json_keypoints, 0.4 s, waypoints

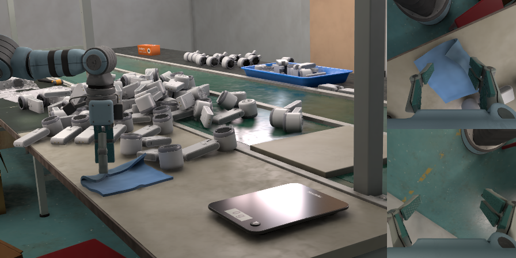R 429 -355 909, 0 0 -100, 0 100 0, 120. L 319 413 800, -4 -3 -100, -40 92 -1, 77. Camera 908 -738 1163, -30 93 -23, 95 29 -6
{"right": {"points": [429.1, -354.9, 1029.4, 429.4, -424.9, 909.4, 429.3, -284.9, 909.4]}, "left": {"points": [324.1, 415.6, 919.7, 299.4, 457.0, 799.6, 338.1, 368.1, 800.1]}}

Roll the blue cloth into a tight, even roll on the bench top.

{"right": {"points": [429.0, -355.0, 1029.5, 429.3, -424.9, 909.5, 429.2, -284.9, 909.6]}, "left": {"points": [298.5, 411.9, 918.5, 267.1, 437.1, 798.6, 328.3, 385.4, 798.5]}}
